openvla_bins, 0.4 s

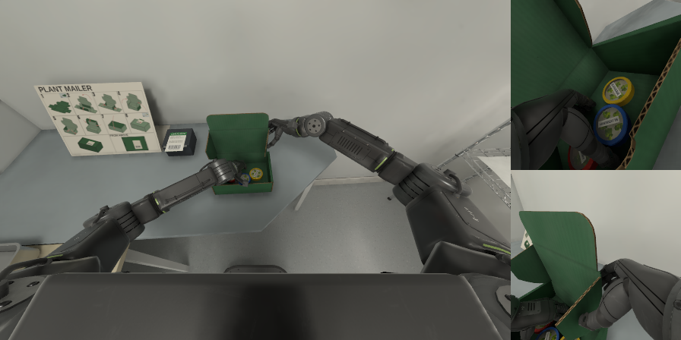R 36 -117 635, -63 57 52, -35 -81 47, 53, tips 10 4 104, 18 70 105, 3 70 105, -10 70 103, -23 72 92. L -63 26 734, 1 54 84, -31 80 -51, 81, tips 13 9 103, 18 -88 105, 3 -89 106, -11 -90 103, -24 -88 86. Base. Head 0 56. Camera 637, 0 -56 -83

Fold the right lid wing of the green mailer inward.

122 126 130 118 138 154 132 126 138 129 128 124 128 128 126 128 128 123 128 128 123 128 128 128 128 128 128 128 253 128 129 128 128 128 128 128 128 128 128 128 128 128 128 128 128 128 128 128 128
